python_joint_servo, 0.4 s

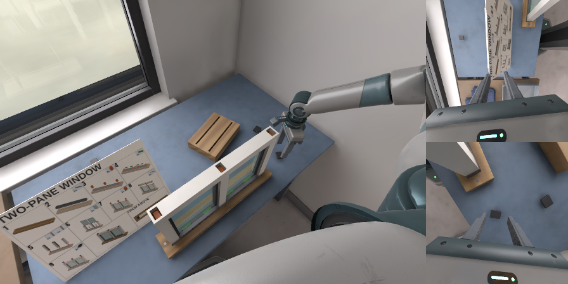R joints 73 68 -115 98 75 -51 -36, 473 -500 61, 0 0 -100, 95 -31 0, 62. L joints 85 67 -74 127 96 -100 -6, 460 349 405, 0 0 -100, -92 -39 0, 39. Torso joints 873. Base. Head -23 54. Camera 122 -29 808, 54 -23 -81, -39 -92 0
right.servo_j([1.271, 1.189, -2.005, 1.705, 1.313, -0.887, -0.623])
right.gripper.move(0.062)
left.servo_j([1.487, 1.172, -1.290, 2.224, 1.667, -1.749, -0.110])
left.gripper.move(0.039)
torso.move(0.873)
base.move(0.000, 0.000, 0.000)
head.move(-0.400, 0.942)

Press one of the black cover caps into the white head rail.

right.servo_j([1.256, 1.177, -2.014, 1.689, 1.308, -0.865, -0.620])
left.servo_j([1.487, 1.172, -1.290, 2.225, 1.668, -1.750, -0.109])
